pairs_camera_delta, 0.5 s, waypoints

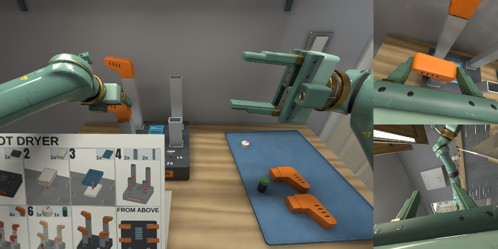R 93 -68 279, -99 -8 -8, -11 85 52, 68. L -231 -68 547, 0 11 99, 100 0 0, 87. Base. Head -10 34. Camera 493, 0 -83 -56

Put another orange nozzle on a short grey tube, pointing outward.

R: position x=+0 y=+0 z=+0 | L: position x=+0 y=+11 z=+8 grip=-10 | base forward=+0 left=+0 turn_left=+0.0
